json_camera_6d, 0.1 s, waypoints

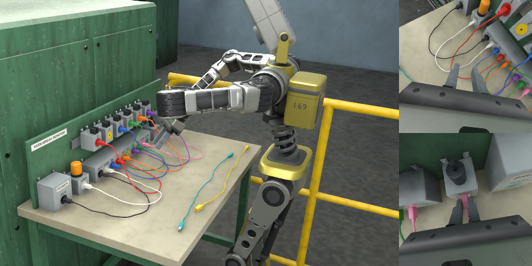R -181 -7 1980, -57 64 51, 39 -34 86, 13. L -154 38 1525, -60 79 12, -32 -38 87, 29. Base. Camera 809, 6 -92 -38
{"right": {"position": [-0.181, -0.007, 1.980], "rotation": [-0.724, -0.687, 0.057, 0.388, -0.337, 0.858], "gripper": 0.013}, "left": {"position": [-0.154, 0.038, 1.525], "rotation": [-0.734, -0.480, -0.480, -0.320, -0.379, 0.868], "gripper": 0.029}, "base": [0.000, 0.000, 0.000]}

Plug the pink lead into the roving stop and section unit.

{"right": {"position": [-0.179, -0.007, 1.980], "rotation": [-0.711, -0.701, 0.049, 0.388, -0.334, 0.859], "gripper": 0.000}, "left": {"position": [-0.156, 0.039, 1.526], "rotation": [-0.735, -0.479, -0.479, -0.320, -0.378, 0.869], "gripper": 0.029}, "base": [0.000, 0.000, 0.000]}
